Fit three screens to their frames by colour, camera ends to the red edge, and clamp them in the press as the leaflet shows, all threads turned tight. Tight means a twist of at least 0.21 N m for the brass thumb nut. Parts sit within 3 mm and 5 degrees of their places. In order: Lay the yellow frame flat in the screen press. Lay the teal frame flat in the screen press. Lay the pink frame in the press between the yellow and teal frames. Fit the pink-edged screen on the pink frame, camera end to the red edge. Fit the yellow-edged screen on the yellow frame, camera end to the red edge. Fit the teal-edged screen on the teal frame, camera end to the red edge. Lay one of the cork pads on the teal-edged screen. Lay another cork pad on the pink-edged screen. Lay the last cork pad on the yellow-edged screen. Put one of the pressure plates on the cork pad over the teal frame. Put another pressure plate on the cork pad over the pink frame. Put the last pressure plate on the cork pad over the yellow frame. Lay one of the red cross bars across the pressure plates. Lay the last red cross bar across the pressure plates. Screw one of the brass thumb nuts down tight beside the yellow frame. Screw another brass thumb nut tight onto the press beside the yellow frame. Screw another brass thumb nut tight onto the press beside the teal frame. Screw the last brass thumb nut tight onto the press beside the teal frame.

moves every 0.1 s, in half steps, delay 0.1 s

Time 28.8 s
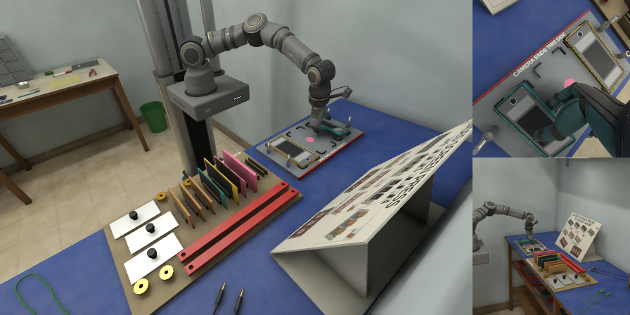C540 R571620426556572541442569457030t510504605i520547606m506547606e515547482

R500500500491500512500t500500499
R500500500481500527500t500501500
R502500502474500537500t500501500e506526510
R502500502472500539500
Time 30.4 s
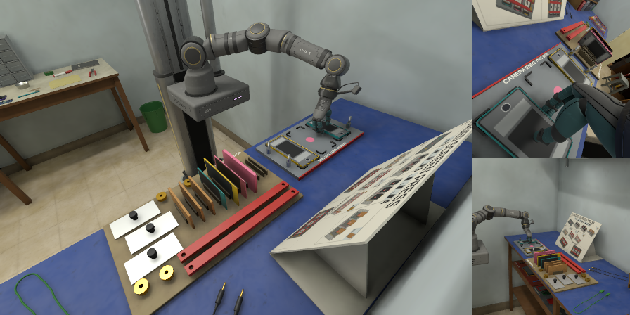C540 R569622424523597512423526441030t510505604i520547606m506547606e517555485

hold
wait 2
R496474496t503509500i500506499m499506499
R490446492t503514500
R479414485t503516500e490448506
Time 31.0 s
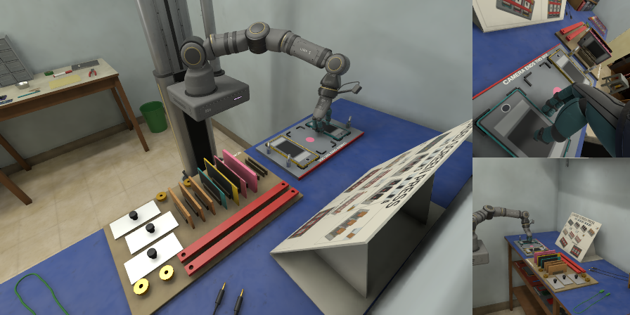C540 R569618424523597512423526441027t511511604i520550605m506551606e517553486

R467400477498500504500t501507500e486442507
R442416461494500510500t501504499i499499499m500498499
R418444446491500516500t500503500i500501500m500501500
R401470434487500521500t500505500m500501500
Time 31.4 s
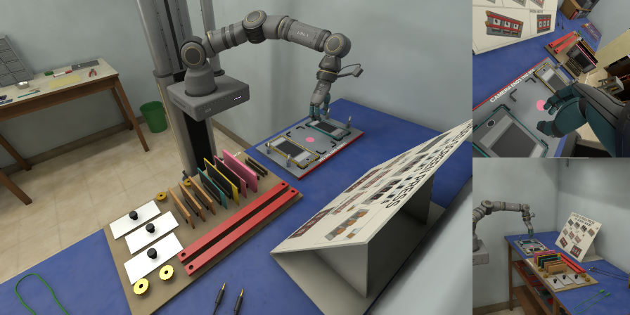C540 R560604418519598509422521441020t513520604i520552605m505552605e515544487

R395480431487500521500
R393484429485500523500t500502500i500499500m500499500
R391484429487500523500t500506499i499497500m500497499
R393484429487500523500t500501500i499500500m500499500
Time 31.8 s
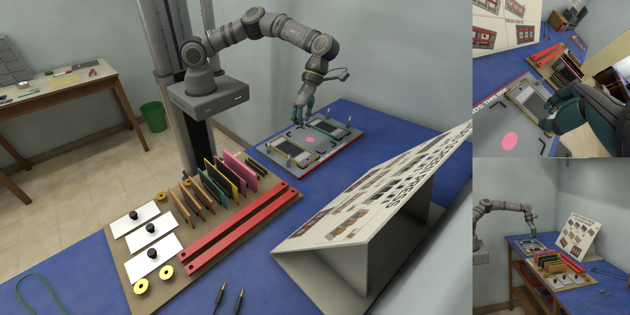C540 R541601406506600501421506439016t513524604i520552605m505552605e515543488

R393484429487500523500t500501500i500501500m500501500
R393486429485500523500e499500486
R393486429485500523500e499502482
R393488429485500521500e501508480
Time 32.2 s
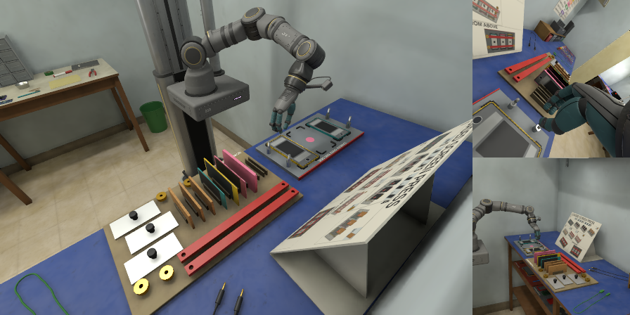C540 R522598393493600493421490440015t513525604i520553605m505553605e514543486

R393488429487500521500e499506472
R395496429489500519500e496502464
R399506430491500514500e494502456
R411518438492500510500e496512456
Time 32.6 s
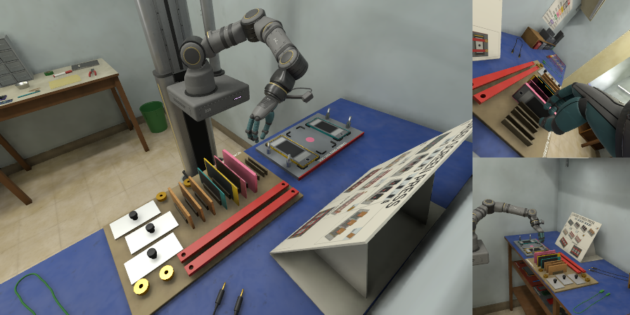C540 R504597380482597486423477441015t513525604i520553605m505553605e514543480

R430526449e496516462
R452522466e497512472
R469516477
R481510487
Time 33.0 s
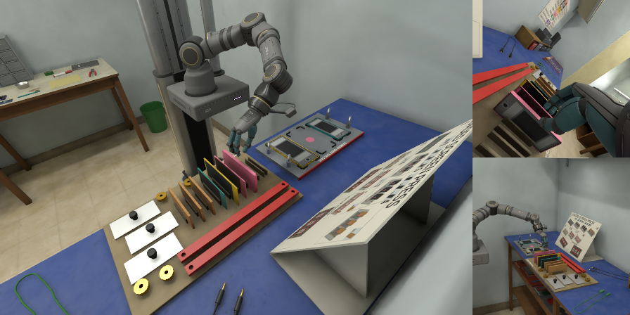C540 R494601373480597484423474441015t513525604i520553605m505553605e513545474

R490506492
hold
R498500498
hold
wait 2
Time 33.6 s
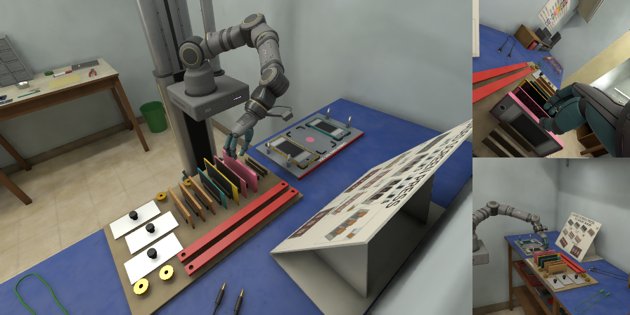C540 R492602372480597484423474441015t513525604i520553605m505553605e513546473

R500516500500502500500
R500534500e500508494
R500546500e500510490
R498542500e500508492
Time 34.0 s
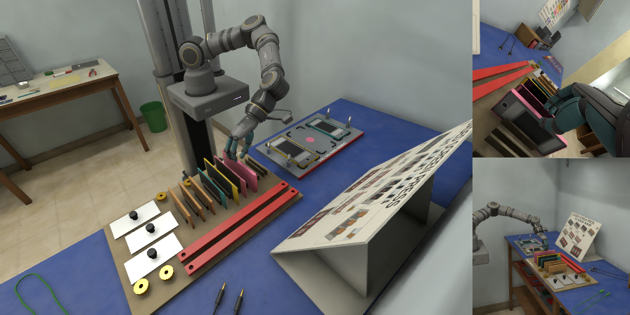C540 R492606372480597484423474442015t513525604i520553605m505553605e513547472

R498528500e500506494
hold
hold
hold
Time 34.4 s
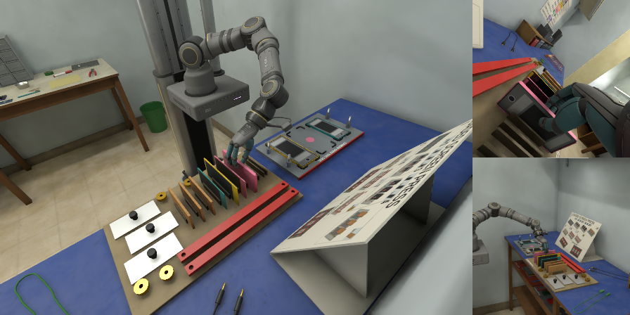C540 R492610372480597484423474442015t513525604i520553605m505553605e513548472

Rt500502500i500498500m500497500
Rt500504500i500496500m500495500
Ri500496500
Rt500504500i500495500m500495500
Rt500504500i500495500m500495500
Ri500495500m500495500
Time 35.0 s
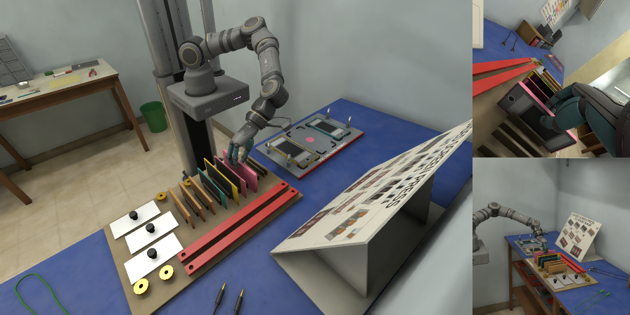C540 R492610372480597484423474442006t513529604i520548605m505548605e513548472

Rt500499500i500495500m500500499
Rt500503499i500499499m500498499
Rt501509497i499497498m500496498
Rt501515495i498496497m499494497
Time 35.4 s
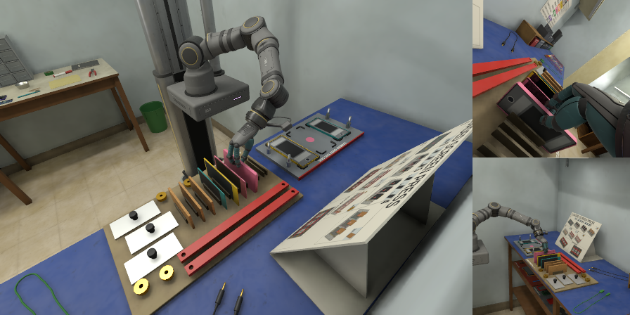C540 R492610372480597484423474442004t513529605i520546606m505546605e513548472

Ri498495498m499494497
Ri499494498
Ri499494498m500493497
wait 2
R498474500
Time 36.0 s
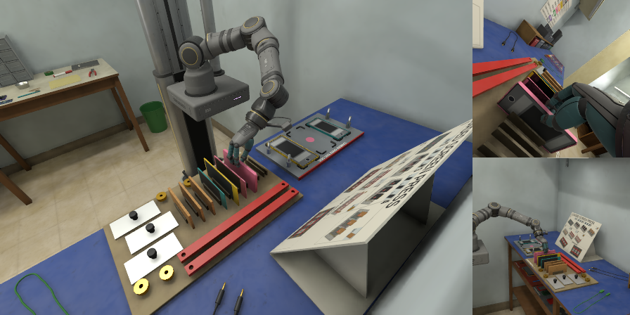C540 R492610372480597484423474442002t513531604i520546605m506546605e513548472

R498448500
R498424500
R502416500
R512420507506500494500
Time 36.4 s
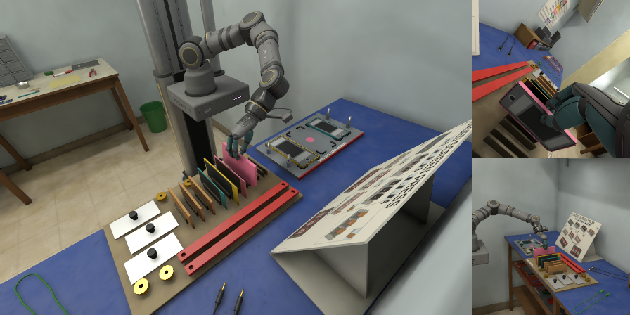C540 R492599372480597484423474442002t513531604i520546605m506546605e512543473

R527432517513500483500
R541460526521500473500
R551484532525500467500
R558502535528500465500
